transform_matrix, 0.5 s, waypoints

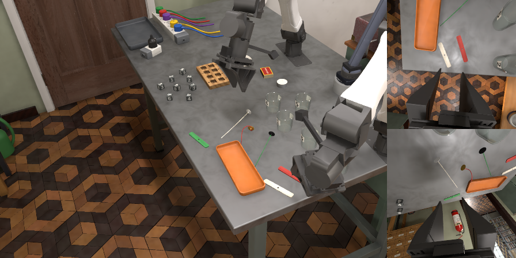R 402 17 129, 39 28 -88, -29 94 17, 45. L 369 373 98, 16 -34 -93, -98 2 -18, 45. Camera 748 987 828, -15 -75 -64, -96 26 -9
right matrix: -0.876 -0.291 0.386 0.402 -0.191 0.942 0.277 0.017 -0.444 0.169 -0.880 0.129; gripper: 0.045
left matrix: -0.075 -0.984 0.159 0.369 -0.940 0.016 -0.340 0.373 0.332 -0.175 -0.927 0.098; gripper: 0.045

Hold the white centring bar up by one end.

right matrix: -0.810 -0.359 0.463 0.403 -0.206 0.914 0.349 0.104 -0.549 0.187 -0.815 0.076
left matrix: 0.388 -0.875 0.289 0.395 -0.791 -0.477 -0.382 0.377 0.473 -0.080 -0.878 0.044
